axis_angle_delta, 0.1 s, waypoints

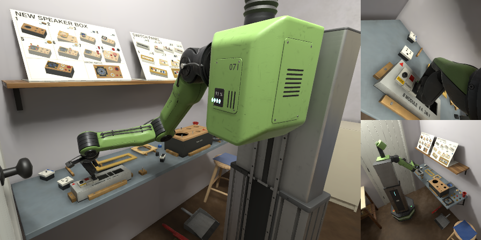R 359 -508 831, -29 -10 -95, 29 -96 1, 0, tips 21 44 80, 18 45 123, 6 44 75, -10 40 66. Base. Camera 410 293 1271, -50 -83 -25, -86 51 3

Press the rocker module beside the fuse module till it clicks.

position: -0.2 -0.2 -1.3; rotation: 0.35 0.85 -0.39 0.6; thumb: 0.0 0.0 0.0; index: -0.1 0.6 0.2; middle: 0.0 0.0 0.1; ring: 0.0 0.0 0.0
base: 0.0 0.0 0.0
